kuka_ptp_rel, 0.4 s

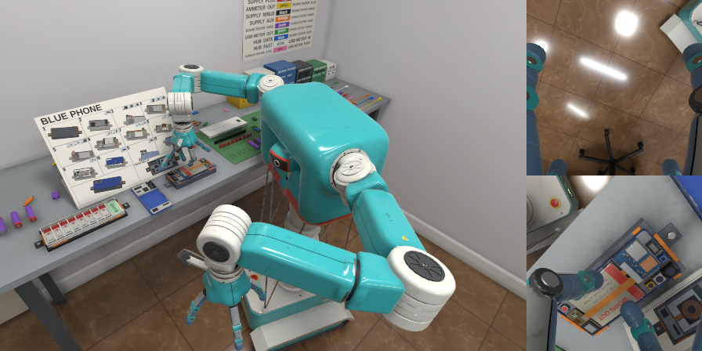R joints 81 56 -61 118 93 -96 146, 403 -179 97, 0 0 -100, 38 -92 0, 24, tips 0 -21 122, 94 0 110, 0 16 122, -92 0 113. L joints 70 89 -51 108 -78 98 -53, 423 414 155, 0 0 -100, 0 -100 0, 126, tips 0 73 123, 73 0 123, 0 -73 123, -73 0 123. Torso joints 323. Base. Camera 500 718 729, -31 -72 -62, -93 36 6

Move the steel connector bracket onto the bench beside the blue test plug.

R: PTP_REL {A1 -4.27, A2 0.71, A3 -2.12, A4 -2.12, A5 -4.48, A6 2.82, A7 -3.67}
R: GRIP(28.4)
R: SET_thumb({thumb_x 0.0, thumb_y -0.7, thumb_z 1.0})
R: SET_index({index_x 2.7, index_y 0.0, index_z -2.3})
R: SET_middle({middle_x 0.0, middle_y 2.8, middle_z 0.7})
R: SET_ring({ring_x -3.3, ring_y 0.0, ring_z -2.5})
L: PTP_REL {A1 -0.03, A2 0.01, A3 -0.01, A4 -0.03, A5 0.00, A6 -0.03, A7 -0.05}
